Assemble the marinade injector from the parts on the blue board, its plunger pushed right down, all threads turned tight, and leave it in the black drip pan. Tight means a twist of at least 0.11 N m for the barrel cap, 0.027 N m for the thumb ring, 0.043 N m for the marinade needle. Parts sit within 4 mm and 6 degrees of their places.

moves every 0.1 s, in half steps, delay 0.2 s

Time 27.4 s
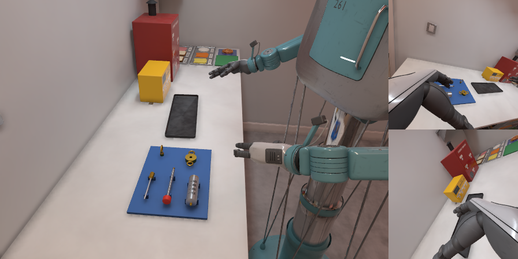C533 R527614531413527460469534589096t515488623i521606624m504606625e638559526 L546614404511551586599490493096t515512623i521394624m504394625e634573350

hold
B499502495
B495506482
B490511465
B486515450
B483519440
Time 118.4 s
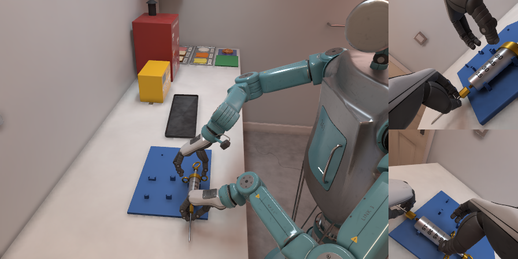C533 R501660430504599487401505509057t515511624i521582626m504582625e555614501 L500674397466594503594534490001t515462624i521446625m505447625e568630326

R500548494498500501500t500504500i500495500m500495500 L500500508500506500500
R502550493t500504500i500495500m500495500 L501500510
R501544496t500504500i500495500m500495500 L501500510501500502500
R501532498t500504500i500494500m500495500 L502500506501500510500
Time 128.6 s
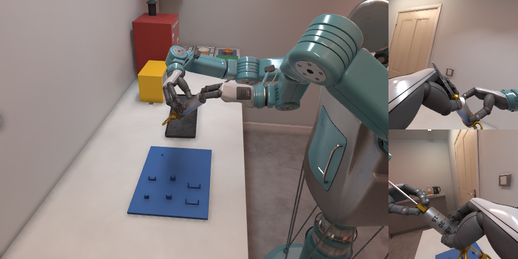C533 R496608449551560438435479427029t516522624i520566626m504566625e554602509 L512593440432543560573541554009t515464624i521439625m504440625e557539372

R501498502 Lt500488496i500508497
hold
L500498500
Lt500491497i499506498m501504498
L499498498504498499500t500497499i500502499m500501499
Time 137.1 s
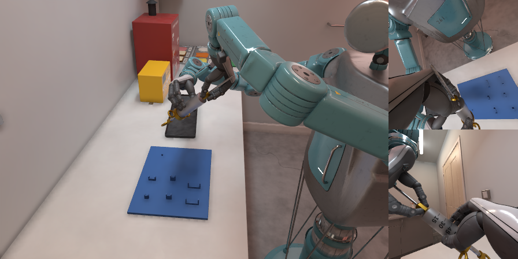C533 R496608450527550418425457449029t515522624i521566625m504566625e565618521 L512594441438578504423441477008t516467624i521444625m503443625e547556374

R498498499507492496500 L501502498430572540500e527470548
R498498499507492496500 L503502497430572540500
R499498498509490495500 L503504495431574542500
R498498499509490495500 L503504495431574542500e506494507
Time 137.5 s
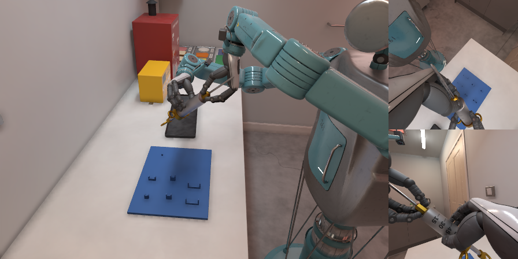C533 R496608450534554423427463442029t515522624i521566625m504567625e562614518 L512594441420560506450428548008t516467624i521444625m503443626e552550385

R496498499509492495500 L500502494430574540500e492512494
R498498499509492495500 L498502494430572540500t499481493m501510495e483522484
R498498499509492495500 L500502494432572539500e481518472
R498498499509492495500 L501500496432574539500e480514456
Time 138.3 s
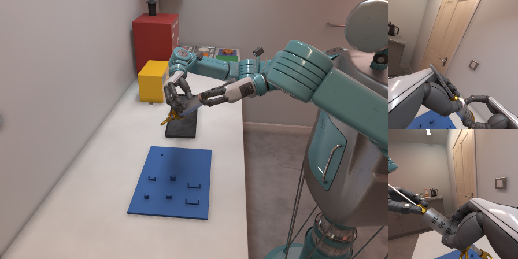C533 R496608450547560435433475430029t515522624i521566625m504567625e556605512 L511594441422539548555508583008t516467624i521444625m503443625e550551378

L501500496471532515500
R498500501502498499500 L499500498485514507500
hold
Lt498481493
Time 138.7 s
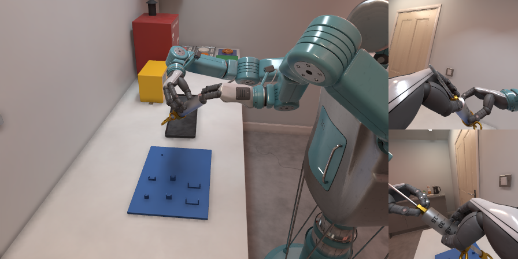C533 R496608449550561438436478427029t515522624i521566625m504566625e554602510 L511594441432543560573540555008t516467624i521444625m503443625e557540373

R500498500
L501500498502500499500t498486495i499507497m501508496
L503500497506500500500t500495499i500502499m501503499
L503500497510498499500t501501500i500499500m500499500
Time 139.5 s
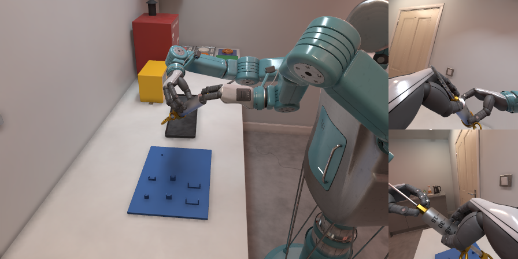C533 R496608449550561439436479426029t516522624i521566625m504566625e554602509 L512593440431540561573537558012t516469624i521442625m503441626e556540372

R501500502494506500500 L499496502536460473500t499508500i500490500m501490499
R501500502492508500500 L500498506553442461500t499505500e488528535
R501500504490508501500 L502498508563432458500m501496500e472554533
R501498504490508503500 L504498505565428458500e467568529
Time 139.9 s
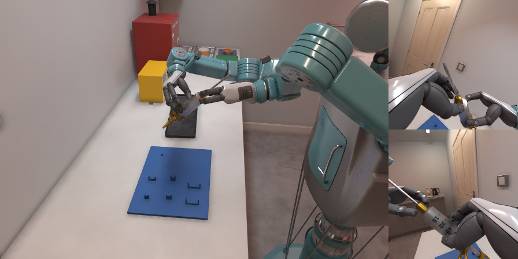C533 R496608449549558435433477429029t515522624i521566625m504567625e555604510 L511593440425538553561511578026t515475624i521434625m503433625e554543374

R500498500493508504500 L501502502564426456500e480550531
R502498501493510504500 L501500502565426458500e498518528
R503498503491510505500 L501496504565428460500e508494519
R503500503491508505500 L499496504567428459500e510484505
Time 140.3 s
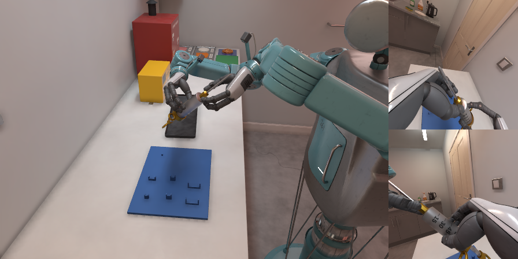C533 R496608449543555429430471435029t515522624i521566625m504567625e557608514 L511593440415545529508457590030t515476624i521431625m504430625e549554381

R502500501491508505500 L499496504567426459500
R502500501493508504500 L499496502566426457500e496500487
R502498501493508504500 L496498501566428457500
R502498501491508505500 L496494501567428459500e483514457
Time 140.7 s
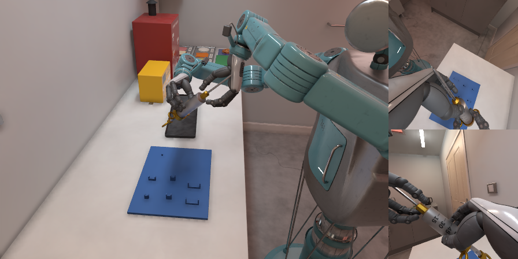C533 R496608450536552422427465442029t515522624i521566625m504567625e561613517 L512593440421561509449428547030t515476624i521431625m504430625e550553383

R502498501491510505500e517516516 L496498499567426459500
R501498502493510504500 L495496497567426459500
R502500501493508504500 L497498497566428457500
R502500501492508507500 L497498497566428457500
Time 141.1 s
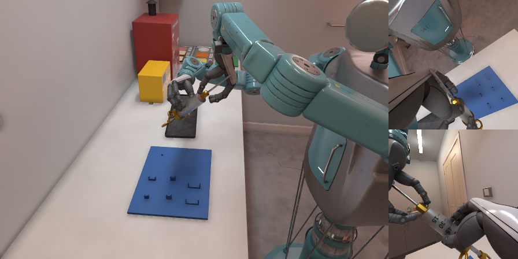C533 R496608450529548417424459449029t515522624i521566625m504567625e564617520 L511593440440580506422443475030t515476624i521431625m504430625e547556375

R502500501492508507500 L496498495565426458500
R502498501491508505500 L496500495565426460500
R502500501493508504500 L499502496565428460500
R502500501493508504500 L498502494565432460500
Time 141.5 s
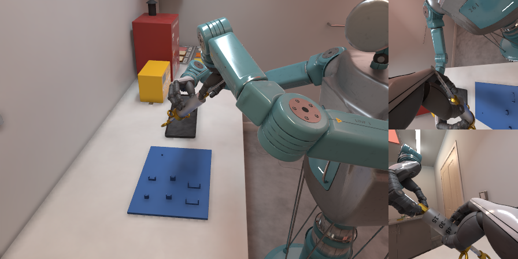C533 R496608450522544413423453457029t515522624i521566625m504567625e568621521 L511593440460589520442492419030t515476624i521431625m504430625e543567355

R502498501491508505500 L501500496558438464500e526538413
R502500501491510505500 L501500496551442468500
R502500501493510504500 L501502498546450472500
R503498503493508504500 L502500499541458475500e516530464
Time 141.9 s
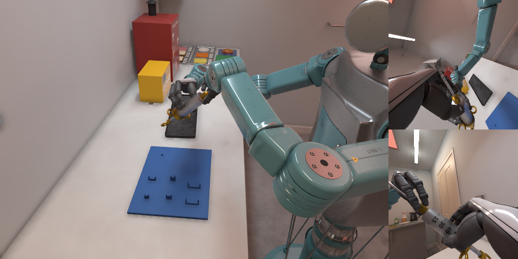C533 R496608450515540409422448465029t515522624i521566625m504567625e571625522 L511593440468585542491542410030t515476624i521431625m504430625e547579335

R502500501491508505500 L504502501537462476500
R502500499492508507500 L502502501537460476500e503592497
R502500499492508507500 L500502500541456475500
R502500501493508504500 L499500498544450474500
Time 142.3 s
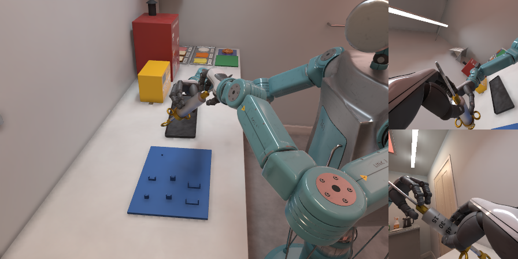C533 R496608450507535406422443473029t515522624i521566625m504566625e575629523 L512593440468576556527564428030t515476624i521431625m504430625e550585327

R502500501493508504500 L499500498548446471500
R503500503491510505500 L499500498553442467500
R502502501491510505500 L500502500555438467500
R502500501493508504500 L502502499553440467500e515586604
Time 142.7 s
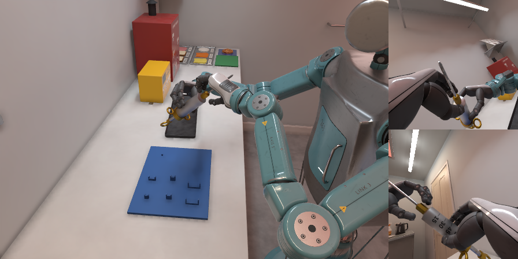C533 R496608450500530404423439481029t515522624i521566625m504567625e578633522 L512593440460563566561572468030t515476624i521431625m504430625e552610333

R502498499495504504500 L502502499541454475500
R501498498497502503500 L502502501526470484500
R501500498 L501500502512484492500
L501500502
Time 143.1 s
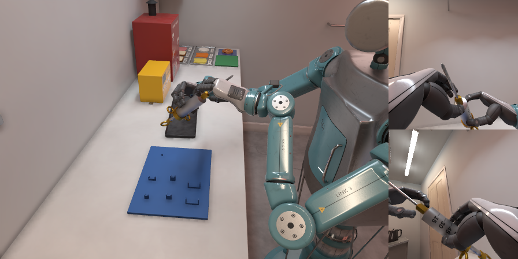C533 R497608450494525403424436488029t515522624i521566625m504566625e581637520 L511593440445549568578559521030t515476624i521431625m504430625e555630354

hold
hold
L502502506494498502500t500496500i500501500m500503500
L501504510489496503500t500494500i500503500m500505500
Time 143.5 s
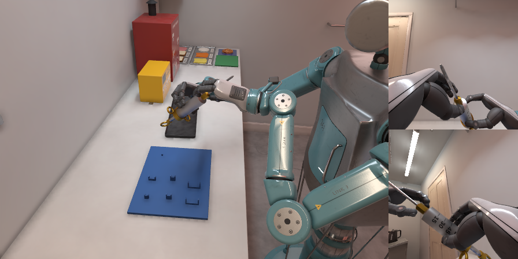C533 R497608450494525403424436488029t515522624i521566625m504566625e581637520 L511593440444549567578557524030t515476624i521431625m504430625e555630356

L500502508t500494500
Lt500495500i500503501m500505500
Lt500496500i500503501m500505500
Lt500496500i500504500m500505500
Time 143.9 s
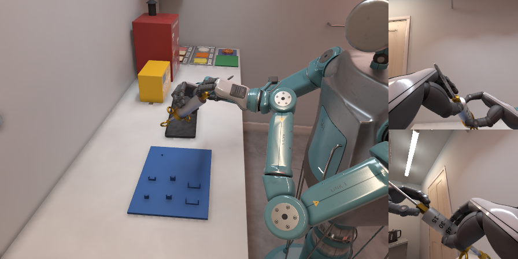C533 R497608450494525403424436488029t515522624i521566625m504566625e581637520 L511593441442551564577560522021t515470624i521434625m504435625e554629358

Lt500501500i500506500m500505500
Lt500501500i500506500m500505500
Li500506500m501500500
Ri500487496m500493497 L500500500498502501500i500507500m500499500
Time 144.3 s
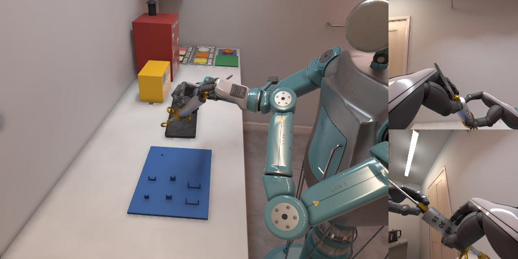C533 R497608450494525403424436488029t515522624i521566625m504566625e581637520 L511593441442551564577560522014t515469625i521439626m504441626e554629358

L500500500491510505500t500494499i499503499m500502499
R500498500501498498500 L500500500480522510500t501487496i499507497m500505498
R499496498505494496500 L498498501461542522500i499506497e484446417
R498496499507492496500 L498498501445560531500t501487496i500508497m500505499
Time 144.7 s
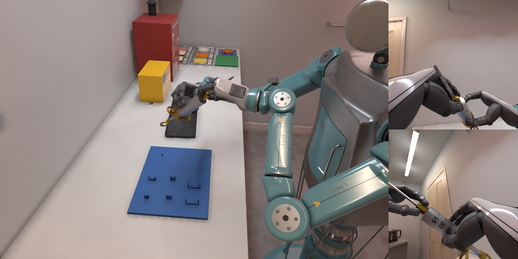C533 R497608450495525403424436488029t515522624i521566625m503566625e581637520 L511594441445554564576564511011t515469625i521443626m504442625e554627353

R498496499509492495500 L498498501439568533500t501485495i499510496m500505498
R500496500509492495500 L498496501442566530500t501483495i499511496m501506498
R500496500509490495500 L498496501447558526500t501481494i499512495m501507497
R498496501509490495500 L500496500455552524500t502479493i499513495
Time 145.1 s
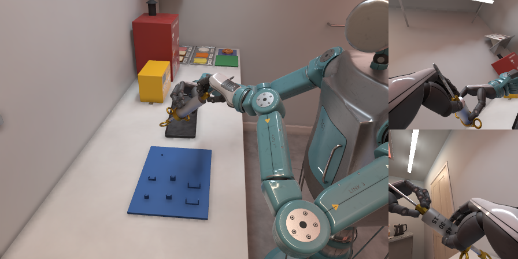C533 R496608450500530405423439480029t514522624i521566625m503566625e578634521 L511594442458568561556572458009t515468624i521443625m504443625e551612337

R498496501509490495500 L500496500463544522500t502478492i499514494m500508496
R498496501509492495500 L498496501466538519500
R498498501507492496500 L499498502469534516500
R498496501507490496500 L501498502469532516500
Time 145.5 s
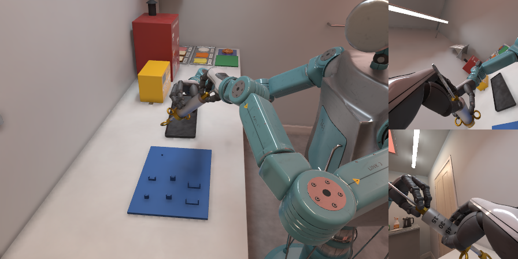C533 R496608450509536407423444471029t515522624i521566625m503566625e575630522 L511594441465579551523559423009t516467624i521444625m504443625e549588329

R498498499509490495500 L501500502466536519500
R498496499509490495500 L501500502460542520500t500485495i499509496m501506497
R500496500509490495500 L503500503453554525500t500484495
R500496500509490495500 L504498505444562529500t501482494i499511496m501507497
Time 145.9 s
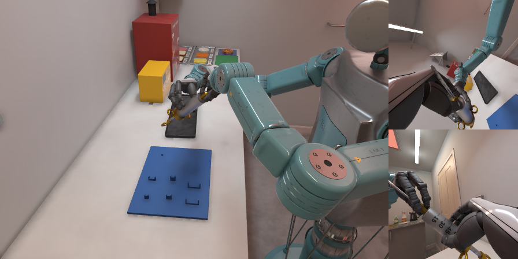C533 R496608450516541410423448462029t516522624i521566625m503566625e571626522 L511594441466586539494540408009t516467624i522444625m503443625e547578333

R498496501509492495500 L504500507438570535500t501480493i499512495m501508497
R498496501509492495500 L504500505432574537500t501479492i498513495
R498498499509490495500 L505502503430576538500m501509496e504436611
R498498499509490495500 L505502503429576540500
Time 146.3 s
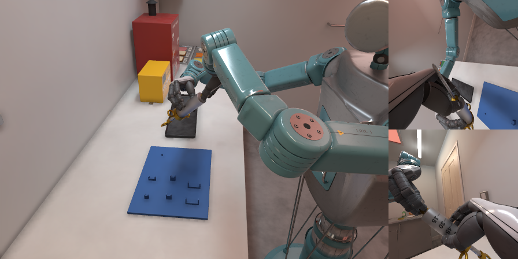C533 R496608450524546415424454454029t515522624i521566625m503566625e567621521 L511594441460590519447494415009t516467624i522444625m504442625e543572350

R498496499509492495500 L504502501429576540500
R499498498509492495500 L506502500429576540500e531448589
R499498498509490495500 L504502501429576540500e537448575
R498496499509490495500 L504502499429576540500
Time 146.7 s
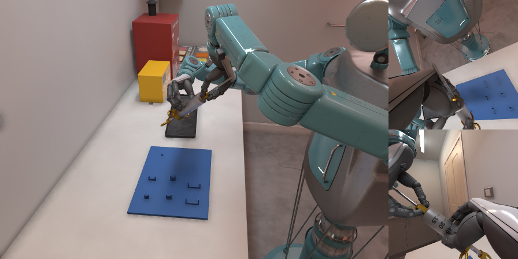C533 R496608450531551420426460446029t515522624i521566625m503566625e564617519 L512594441441581502422444471009t515467624i521443625m504442625e545560372

R498496499509492495500 L503504497428576538500
R498500499509492495500 L503504497430576538500
R498498499509492495500 L503504495430578540500
R498498499509490495500 L500504494430578540500e504492499
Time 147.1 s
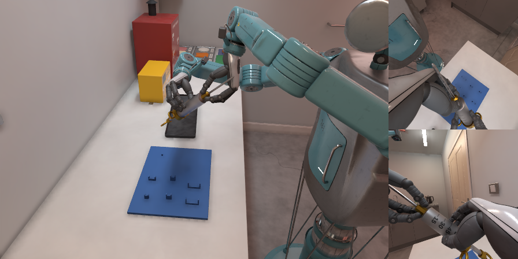C533 R496608450540555426429467437029t515522624i522566625m503566625e559611516 L511594441420560506452431554009t516467624i521443625m504442625e553551387

R498498499509490495500 L500502494430578540500e488512489
R497498497509492495500 L501502496430578540500e480520477
R498498499510492497500 L499502496432576539500e479520465
R499498498507492496500 L501500496438570535500e483512457
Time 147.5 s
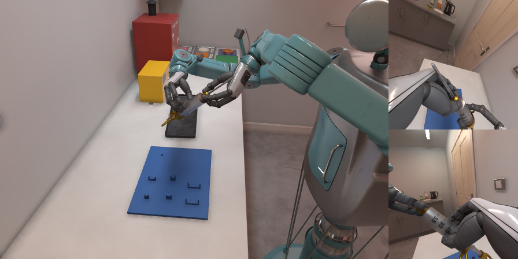C533 R496608450546557432433473431029t515522624i522566625m503566625e557607513 L511594441414545525505459591009t516467624i521443625m504442625e553551386

R498496499505494496500 L501500496454552526500
R499498498504496499500 L501500498471532515500t498482494i500512495
R500498500502498499500 L502500501485514507500t497484495i500511496m500507497
Lt496486495i500509496m500506497
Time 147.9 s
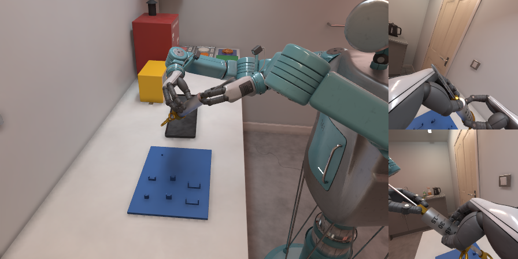C533 R496608449551560438436478427029t515522624i522566625m503566625e554602509 L511594441421541546552504586009t518467624i521443625m504443625e550551377

Lt496484494i499510496m500507497
Lt496481493i499511495
Lt497479492i498512495m501508496
Lt497480492
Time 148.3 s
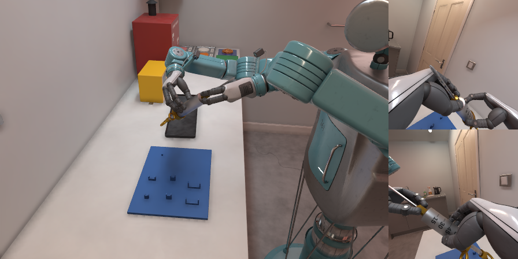C533 R496608449551559438436478426029t515522624i522566625m503566625e553602508 L511594441421541546553507585008t517467624i522444625m503443625e550551377

R500498500504496499500 L502500499501502502500m501509496
R499500498507492496500
R497498497510490493500
R497498497514486492500 L500498500
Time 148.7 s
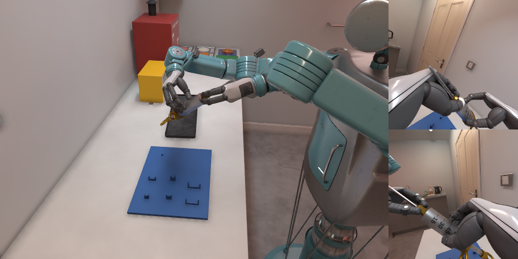C533 R496608450552560440437480425029t515522624i522566625m503566625e553601508 L511594441421541546553507584008t517466624i521444625m503443625e550551377

R497498497515488493500
R501498498511490495500 Lt495481493
hold
hold
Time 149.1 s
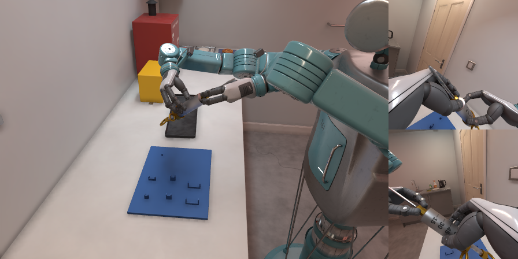C533 R495608449560562450443489419029t515522624i522566625m503566625e549591498 L511594441421540546553507585007t518466624i520444625m503443625e550551377

hold
hold
Lt494480492
L502498499500500500500t495485495i500509497m501506497
L502498499505496496500t498495499i500503499m500502499
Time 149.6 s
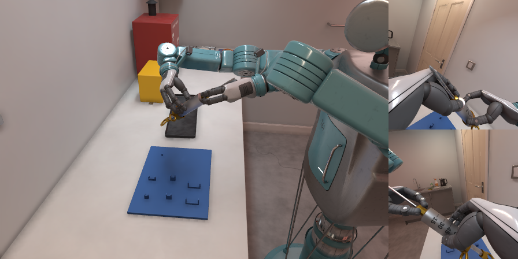C533 R496608449561562451444491418029t515522624i522566625m503566625e548586493 L511594441421540546553507585007t518466624i520444625m503443625e550551377

L502500499511490495500t500501500i500499500m500499500
Rt505525493m501494498 L502500499516484491500t500501500e488530508
L502500501518482490500t499502500i500498500m500498500
L508504498512486492500t500502500i500498500m500498500
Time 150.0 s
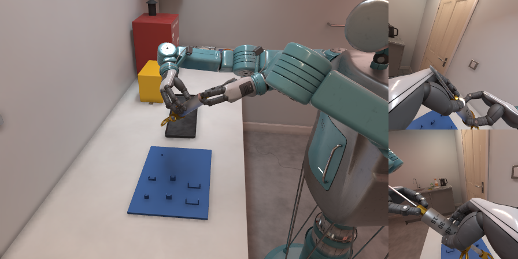C533 R496608449561562451444491418029t515522624i522566625m503566625e548586493 L511594441420540544549500587011t518468625i521442625m503442625e550552378

L515508493505494496500t499505500i500494500m500493500
L529518487502498499500t498510500i500487500m501487500
L543526483t498514500i500480499m501485500
L541526484t498512500i500484500m501486500e502498508
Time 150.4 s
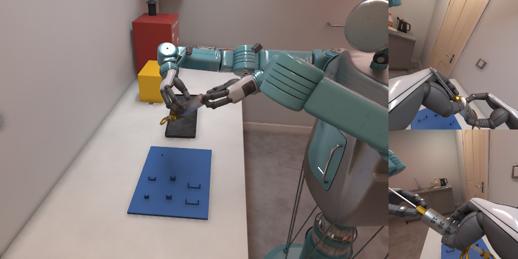C533 R496608449561562452444491418029t516522624i522566625m504567625e548586493 L513595440418541541541491591020t517472625i521437625m503437625e548556379

R500498500 L531516486502500499500i500492500e506486507
R501500502e503506510 L515494487511496501500i500499500m500496500e504484493
R500502508502502501500e507526538 L497472484525492501500i500501500e506474477
R500514534506508505500 L482440474548486500500e517446445
